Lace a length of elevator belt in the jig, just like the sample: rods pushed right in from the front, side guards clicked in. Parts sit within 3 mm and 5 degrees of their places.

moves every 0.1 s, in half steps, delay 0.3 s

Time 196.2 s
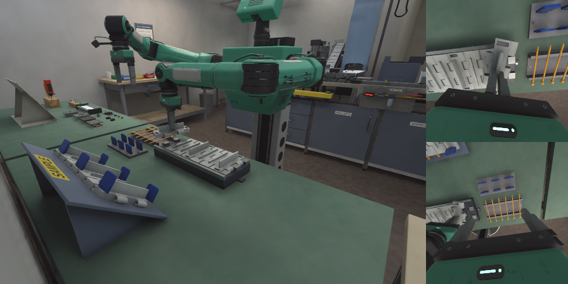C522 R409528488500600500426500567110e414493578 L459573466500600499437500578005e534516410

L502524500
hold
hold
hold
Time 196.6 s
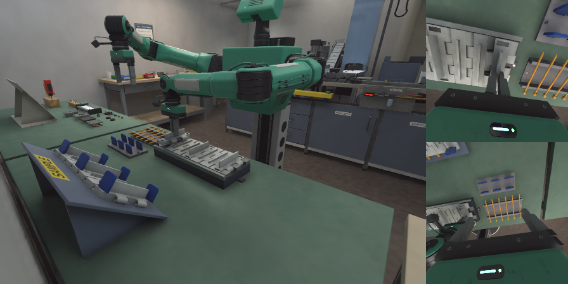C522 R408528488500600500426500567110e414493578 L460582471500600499426500567005e532521412

hold
hold
L504498500
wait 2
L502504500
L502512502500498502500
L502516502
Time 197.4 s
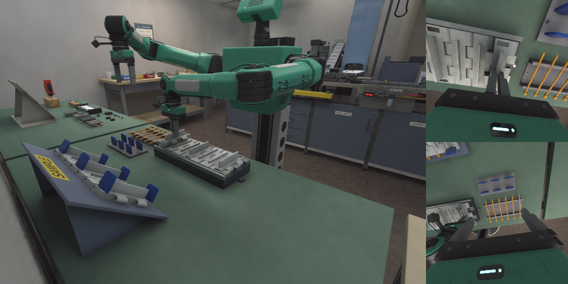C522 R409528488500600500426500567110e414493578 L460582471500600499426500567005e532521412

L502516500
L502516500
L502514500
hold
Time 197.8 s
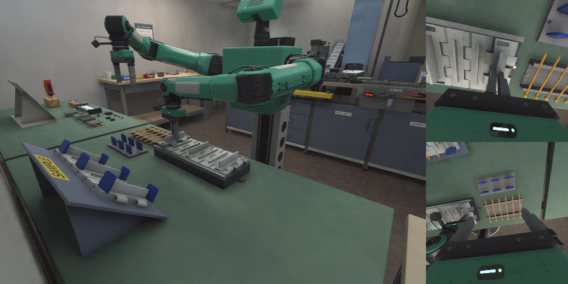C522 R409528488500600500426500567110e414493578 L460586471499600499425500567005e532523412

hold
hold
L502498500500500500500
hold
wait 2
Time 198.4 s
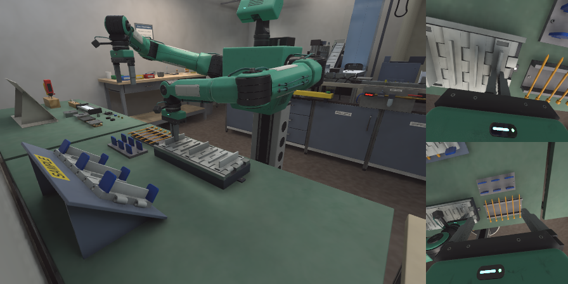C522 R409528488500600500426500567110e414493578 L459587471500600500426500567005e532524412

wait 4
L504498500500500500521
L504500500
L504504500
hold
L502494500
L502474500
